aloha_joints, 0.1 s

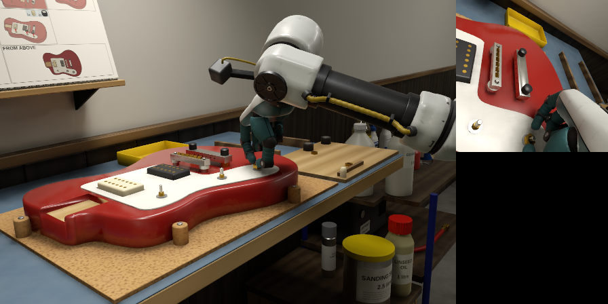R joints 19 0 90 -29 -87 51, 506 -317 57, 0 0 -100, 57 -82 0, 11, tips 18 29 107, 18 65 108, 6 44 67, -10 42 58, -22 41 53. Torso joints 441. Base. Camera 343 369 258, 29 -93 -24, -96 -29 -4
[0.339, 0.008, 1.573, -0.512, -1.512, 0.881, 0.11, 0.018, 0.029, 0.107, 0.018, 0.065, 0.108, 0.006, 0.044, 0.067, -0.010, 0.042, 0.058, -0.022, 0.041, 0.053, 0.441, 0.000, 0.000, 0.000]

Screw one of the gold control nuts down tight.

[0.339, 0.007, 1.573, -0.512, -1.512, 0.881, 0.11, 0.018, 0.029, 0.107, 0.018, 0.066, 0.108, 0.006, 0.044, 0.073, -0.010, 0.041, 0.063, -0.021, 0.039, 0.057, 0.441, 0.000, 0.000, 0.000]
